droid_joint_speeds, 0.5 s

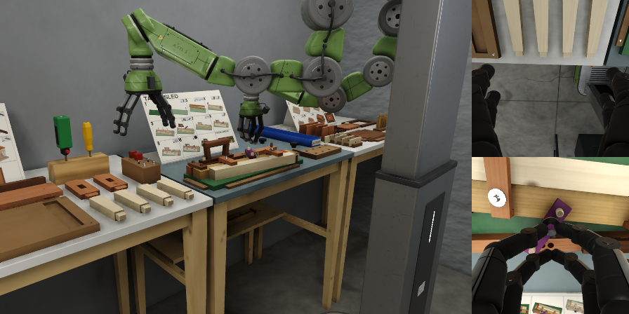R joints -28 12 32 68 121 146 60, 500 27 118, 0 -1 -100, 0 100 -1, 8, tips 18 -9 146, 18 14 146, -18 7 145, -18 -4 146. L joints 45 2 77 40 75 -165 120, 408 529 244, 0 0 -100, 0 -100 0, 126, tips 18 74 147, 18 -74 147, -18 -74 147, -18 74 147. Torso joints 824. Base. Camera -467 1020 436, 70 -66 -27, -69 -73 1

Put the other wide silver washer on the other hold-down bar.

[-0.42, 0.47, -0.34, -0.22, 0.16, -0.20, 0.57, 1.00, 0.000, 0.000, 0.000, 0.000, 0.000, 0.000, 0.000, 0.000, 0.000, 0.000, 0.000, 0.000, 0.00, 0.00, 0.01, 0.00, 0.00, 0.00, 0.00, 0.00, 0.000, 0.000, 0.000, 0.000, 0.000, 0.000, 0.000, 0.000, 0.000, 0.000, 0.000, 0.000, 0.000, 0.000, 0.000, 0.000]
